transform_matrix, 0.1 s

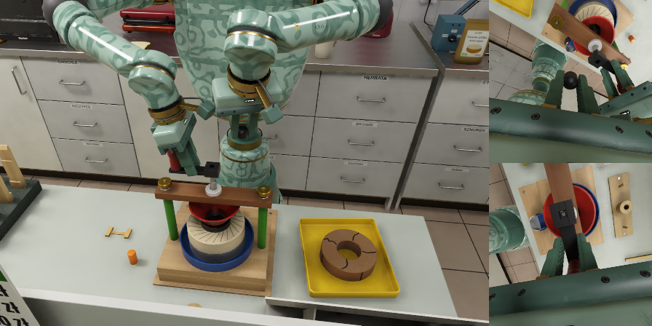R 502 -49 296, 0 26 -97, 100 -1 0, 21. L 502 57 393, -28 -11 -95, 35 -94 1, 20. Base. Camera 1104 135 790, -78 -10 -62, -12 99 0
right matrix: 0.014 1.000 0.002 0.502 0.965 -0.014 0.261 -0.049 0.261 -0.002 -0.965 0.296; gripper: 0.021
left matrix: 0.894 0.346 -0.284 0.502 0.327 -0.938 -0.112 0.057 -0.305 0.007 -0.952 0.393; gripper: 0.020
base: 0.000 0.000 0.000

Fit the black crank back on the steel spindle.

right matrix: 0.014 1.000 0.002 0.502 0.965 -0.014 0.262 -0.050 0.262 -0.001 -0.965 0.296; gripper: 0.000
left matrix: 0.894 0.346 -0.284 0.501 0.327 -0.938 -0.112 0.057 -0.305 0.007 -0.952 0.393; gripper: 0.000
